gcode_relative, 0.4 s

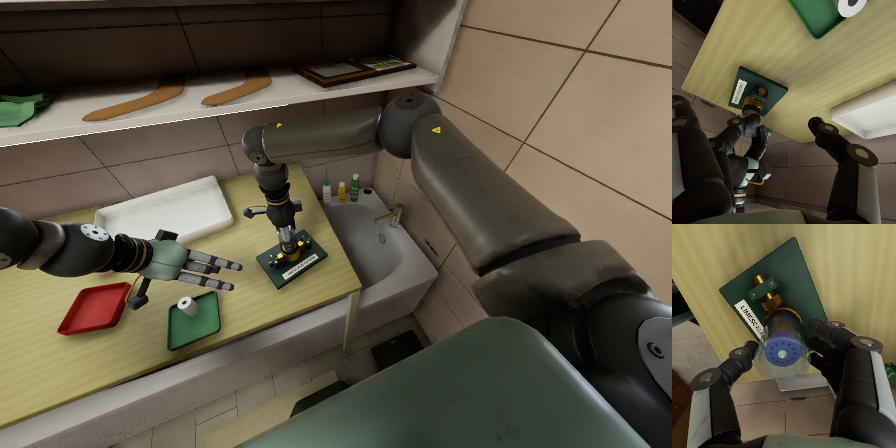R 587 -56 123, 0 0 -100, 99 -12 0, 58, tips 0 -39 145, 23 36 147, 0 36 147, -23 36 146. L 517 155 202, 34 -36 -87, 72 70 -1, 56, tips 0 38 145, 23 -101 130, 0 -35 146, -23 -101 130. Base. Camera 129 -29 664, 62 -26 -75, -38 -92 0

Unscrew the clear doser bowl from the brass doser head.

T1 G91 G1 X-0.1 Y0.8 Z0.2 A0.4 B0.1 C-13.4 S34.7
T1 M100 (thumb) 0.0 14.9 -3.6
T1 M100 (index) 0.0 -6.6 -0.9
T1 M100 (middle) 0.0 -7.0 -1.6
T1 M100 (ring) 0.0 -5.6 -0.9
T2 G91 G1 X0.0 Y0.0 Z0.0 A0.0 B0.0 C0.0 S56.1
